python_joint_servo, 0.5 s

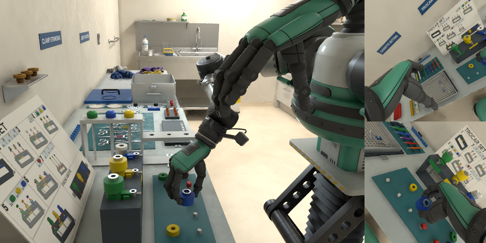R joints 76 39 -99 125 32 -69 75, 385 -3 64, 1 1 -100, 92 38 1, 33, tips 15 24 124, 24 72 125, 5 71 125, -10 41 58, -21 41 53. L joints 90 90 -45 138 95 -94 48, 324 276 378, 0 0 -100, -100 0 0, 96, tips 15 12 123, 21 -106 124, 4 -106 125, -13 -107 122, -28 -104 102. Torso joints 344. Base. Camera 476 653 483, -11 -94 -32, -99 11 2
right.servo_j([1.324, 0.677, -1.722, 2.176, 0.560, -1.205, 1.317])
right.gripper.move(0.033)
right.move_thumb(0.015, 0.024, 0.124)
right.move_index(0.024, 0.072, 0.125)
right.move_middle(0.005, 0.071, 0.125)
right.move_ring(-0.010, 0.041, 0.058)
right.move_little(-0.021, 0.041, 0.053)
left.servo_j([1.570, 1.568, -0.778, 2.401, 1.653, -1.647, 0.838])
left.gripper.move(0.096)
left.move_thumb(0.015, 0.012, 0.123)
left.move_index(0.021, -0.106, 0.124)
left.move_middle(0.004, -0.106, 0.125)
left.move_ring(-0.013, -0.107, 0.122)
left.move_little(-0.028, -0.104, 0.102)
torso.move(0.344)
base.move(0.000, 0.000, 0.000)

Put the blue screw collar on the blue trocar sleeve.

right.servo_j([1.563, 0.953, -1.736, 2.029, 1.222, -0.638, 0.385])
right.gripper.move(0.019)
right.move_thumb(0.017, 0.048, 0.117)
right.move_index(0.022, 0.058, 0.122)
right.move_middle(0.006, 0.060, 0.121)
right.move_ring(-0.011, 0.043, 0.056)
right.move_little(-0.022, 0.042, 0.051)
left.servo_j([1.569, 1.569, -0.779, 2.401, 1.652, -1.645, 0.836])
